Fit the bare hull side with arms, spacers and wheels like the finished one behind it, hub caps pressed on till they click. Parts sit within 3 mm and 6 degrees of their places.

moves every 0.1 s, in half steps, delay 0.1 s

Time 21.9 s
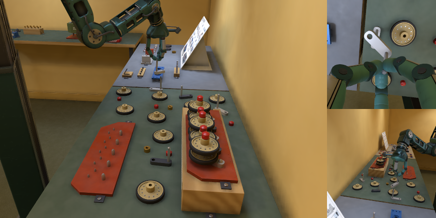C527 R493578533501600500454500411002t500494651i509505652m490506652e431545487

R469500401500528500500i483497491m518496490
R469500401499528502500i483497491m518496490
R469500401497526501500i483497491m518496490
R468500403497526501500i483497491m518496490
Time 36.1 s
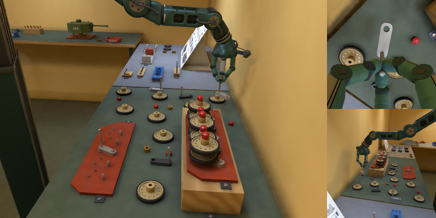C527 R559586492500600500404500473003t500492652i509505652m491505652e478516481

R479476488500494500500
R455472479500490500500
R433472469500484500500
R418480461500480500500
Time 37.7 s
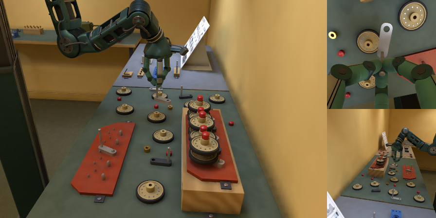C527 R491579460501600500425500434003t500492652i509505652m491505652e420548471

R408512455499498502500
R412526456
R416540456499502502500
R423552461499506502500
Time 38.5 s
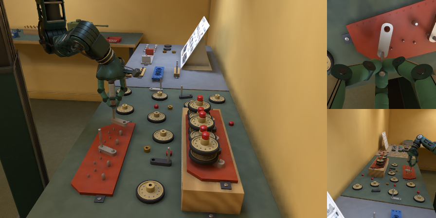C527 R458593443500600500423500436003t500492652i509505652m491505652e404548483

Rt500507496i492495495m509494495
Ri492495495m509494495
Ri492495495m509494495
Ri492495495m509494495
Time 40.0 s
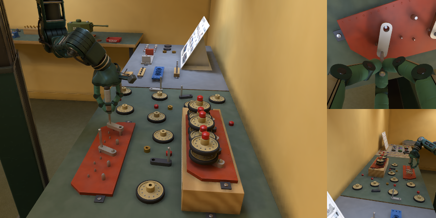C527 R456597444500600500423500436003t500491652i509505652m491505652e403548485

R500512500
R498512499
R497514501
R498514499
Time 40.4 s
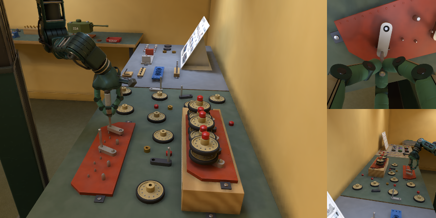C527 R456600444500600500423500436003t500491652i509505652m491505652e403548485

R498512499
R500506500
Ri491494495m510493494
Rt500509496i490493494m511492493
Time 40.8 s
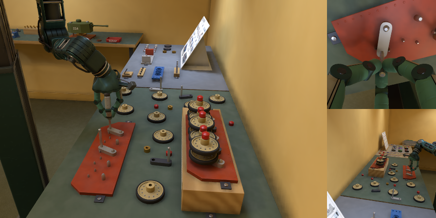C527 R455602444500600500423500436003t500492652i509505652m491505652e402548485

Rt500510495i488492493m512492492
Rt500508496i491494494m510493494
Rt500502499i497498499m503498499
Rt500499500i501500500m499500500
Rt500498500i501501500m499501500
Rt500498500i502501500m499501500
Rt500498500i502501500m498501500
Rt500496500i503502500m497502500
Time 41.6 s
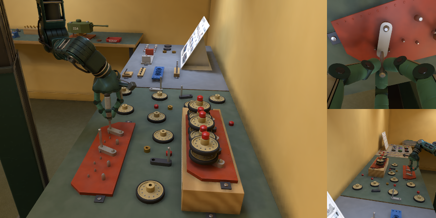C527 R455602444500600500423500436008t500489652i511506652m489507653e402548485

Rt500496500
hold
Rt500498500
R500498500
R500486500
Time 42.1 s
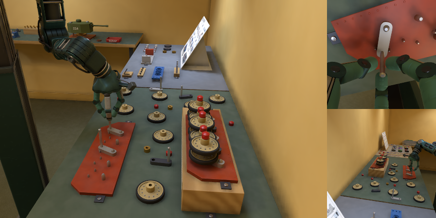C527 R455602444500600500423500436015t500485652i513508652m486508653e402548485

R500474500
R500466504500496500500
R506464513500492500500
R517476534501480498500
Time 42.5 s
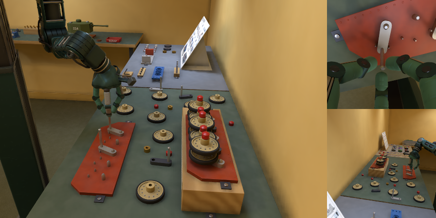C527 R455596444500600500424500435015t500484652i513508652m486508653e402548485

R527492559501464498500t500497500i502501500m498501500
R534500581500452500500
R541500592500446500500
R545500598500442500500
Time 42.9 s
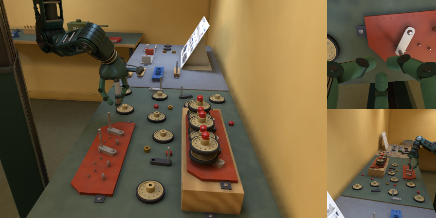C527 R462594458500600499447499416019t500482652i515509652m484509653e400548481

R544500600502444501500
R546500600503448499500
R546500600503452499500
R546500600502456501500
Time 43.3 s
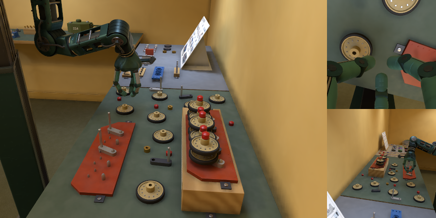C527 R472594480500600499485499401020t500481652i515509652m484509653e407549475

R546500600502458501500
R547500598503462499500
R547500598503468499500
R548500601503472499500
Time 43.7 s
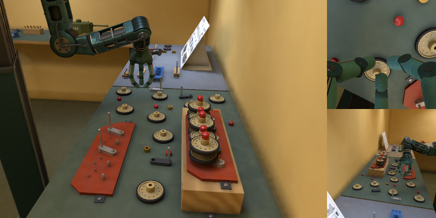C527 R481595502500600499515499401020t500481652i515509652m484509653e422548477

R548500601503472499500
R546498600502476501500
R546498600502478501500
R544500593503480499500
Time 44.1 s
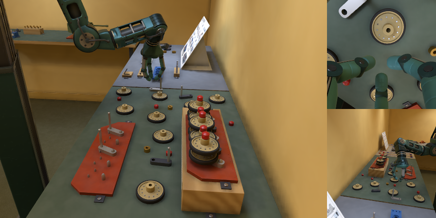C527 R491594524500600499534499406020t500481652i515509652m484509653e438543486

R539502585503484499500
R528508562503490499500
R516512536501494498500
R507508515
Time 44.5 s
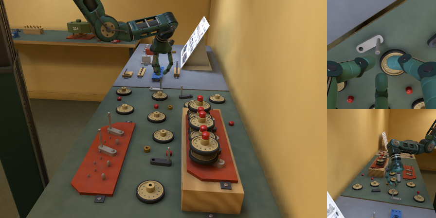C527 R499596540500600499544499410020t500481652i515509652m484509653e448537495

hold
R501500498502500501500
hold
R500500500
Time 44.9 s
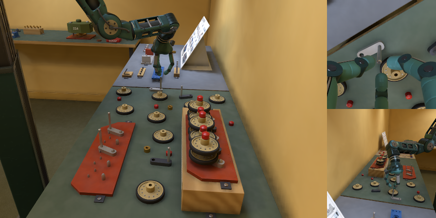C527 R499597541500600500545500411020t500481652i515509652m484509653e449537495

R500502500
R497512501
R495522502
R495530502
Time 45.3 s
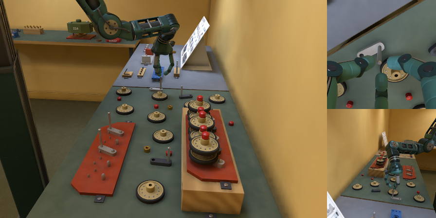C527 R499598542500600500545500411020t500481652i515509652m484509653e449537495

R497532501t500502500i498499500m503498500
R499522502t500505500i496498500m505497500
R499510502
R500504500t500505500i496498500m505497499
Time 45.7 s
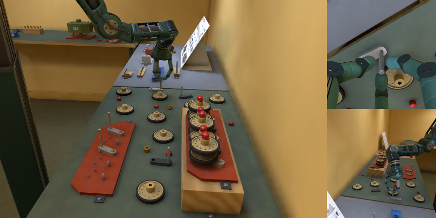C527 R499604542500600500545500411014t500484652i513508652m487507653e449537495

Rt500504500i496498500m505497499
Rt500504500i496498500m505497500
Rt500505500i496498500m502499500
Rt500502499i497498498m503498498
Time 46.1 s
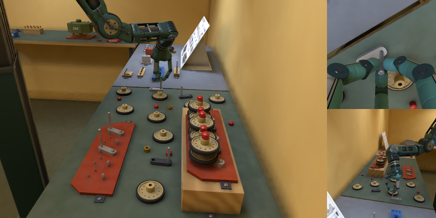C527 R499604542500600500545500411006t500489653i510506653m491505653e449537495

R500498500t500506496i492496495m508495494
R500488500504500495500t500509494i488493492m513493491
R499472497508498490500t500507496i491495495m509495494
R500448483515492478500
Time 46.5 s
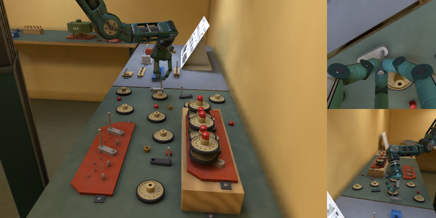C527 R499602542503600502545500411003t500490652i509505652m492505652e446539494

R502432467519484466500m508495495
R502442449517474459500t500508496i491495494m510494494
R503462435512468455500t500509495i489494493m511493493
R504482425504464455500t500510495i488493493m512493493
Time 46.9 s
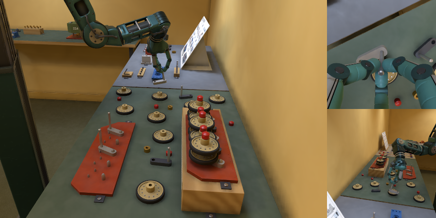C527 R500590534527595517558498419003t500490652i509505652m492505652e432545483

R507496419494464457500i488493493
R504502414483464460500
R502502409476464461500
R499500404468464467500
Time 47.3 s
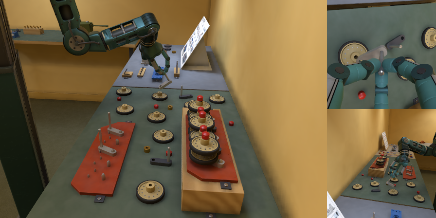C527 R501588516551583522573472438003t500490652i509505652m492505652e421548477

R498500401458466474500
R495500400454468481500
R491502398452470486500
R487502397450470490500
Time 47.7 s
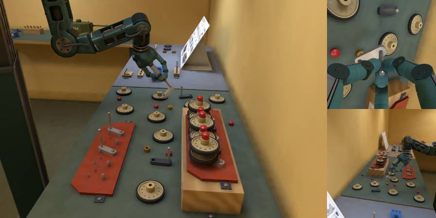C527 R500588494561578513578444472003t500490652i509505652m492505652e414549475

R485500396449470494500
R481500395448472498500
R479500396446474501500
R476498397447474506500
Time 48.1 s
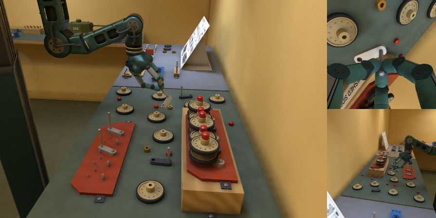C527 R496589470563578498578438512003t500490652i509505652m492505652e410549475

R472498398447474510500
R469500399449472515500
R467500400454472521500
R464498401460472528500
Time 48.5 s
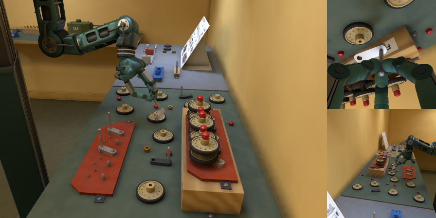C527 R490588448557580482576457549003t500490652i509505652m492505652e406549475

R463498405463470535500
R463498410474468542500
R462498413483466545500
R464498418494466545500
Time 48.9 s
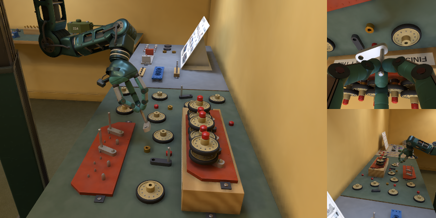C527 R480588427539589476568490573003t500490652i508505652m492505652e409549475

R463498422504466546500
R462498424512464543500
R460498425516460538500
R452498422517454530500
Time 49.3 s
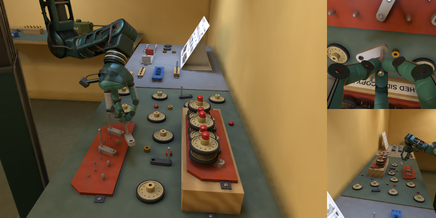C527 R471589411513598488546504589003t500490652i508505652m492505652e419548468

R445502420513450522500
R439512422508448514500
R442522432502450505500
R456524452499462502500
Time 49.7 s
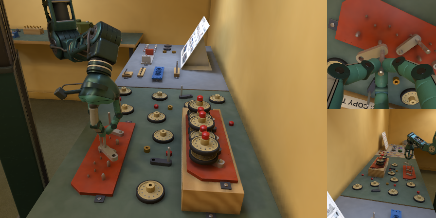C527 R458591394501600501510499600003t500490652i508505652m492505652e419547462

R473524471497476501500
R488514487498488499500
Rt500506497i492496496m508495495
Rm508494495
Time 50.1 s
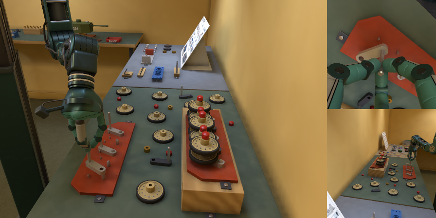C527 R453594388501600500494500600003t500490652i509505652m492505652e418547462

hold
hold
hold
R499504502500490500500
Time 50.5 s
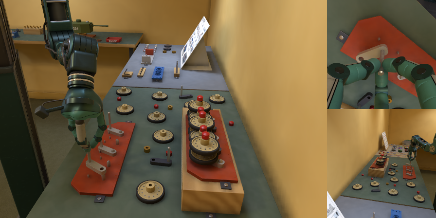C527 R453594388501600500494500600003t500489652i509505652m492505652e418547462

R499506504500482500500
R497506501500486500500
R497508501
R500512500
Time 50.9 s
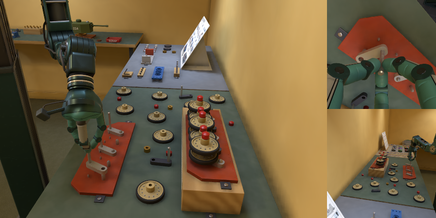C527 R452596388500600500485500599003t500489652i509505652m492505652e417548463

R500512500
R500512500
R500514500
R499514502
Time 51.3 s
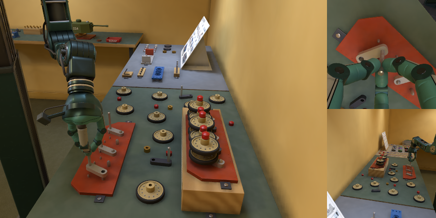C527 R452599388501600500485500599003t500489652i509505652m492505652e417548463

R497514503
R496514500
R496514499
hold
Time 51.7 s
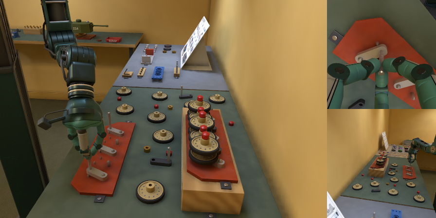C527 R452602389500600500485500599003t500489652i509505652m492505652e417548463

hold
Rt500505497i493496496m506495496
Rt500502499i498499499m502498499
Rt500499500i501500500m499500500
Rt500499500i501501500m499501500
Rt500498500i502501500m499501500
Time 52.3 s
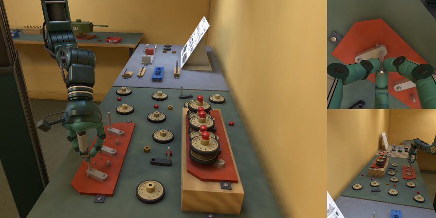C527 R452602388501600500485500599006t500488652i510506652m491505652e417548463

R500502500t500498500i502501500m498501500
Rt500497500i503501500m497502500
Rt500498500m498501500
Ri502501500m497501500
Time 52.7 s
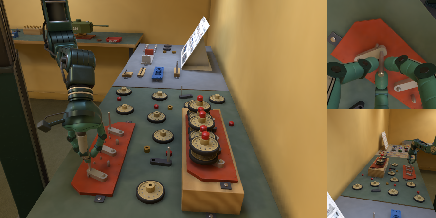C527 R452603388501600500485500599012t500485652i513507652m488507652e416548464

Rt500499500
R500496500
R500486500
R502476501
R506468502
